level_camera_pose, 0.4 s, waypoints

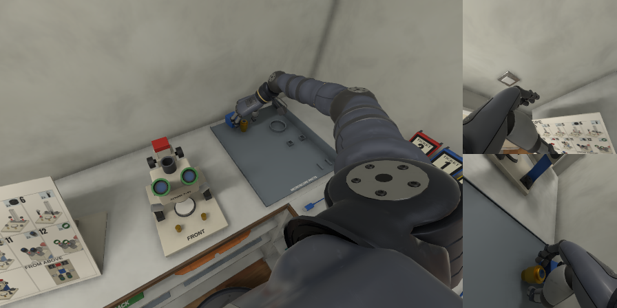R 54 591 657, -7 97 25, -96 1 -28, 46, tips 15 16 124, 24 77 125, 6 77 125, -10 40 66, -21 39 60. L -475 200 176, 0 100 0, 65 0 -76, 96, tips 15 12 123, 21 -106 124, 4 -106 125, -13 -107 122, -28 -104 102. Base. Head -40 50. Camera 644, 0 77 64, 100 0 0
R513648414493597525404501472046t500500500i500500500m500500500r500500500l500500500 L381550294500600500565500424096t500500500i500500500m500500500r500500500l500500500 B500500500 E500500

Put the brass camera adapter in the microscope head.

R513648414493597525404501472029t500510500i500490500m500490500l500499500 E500499
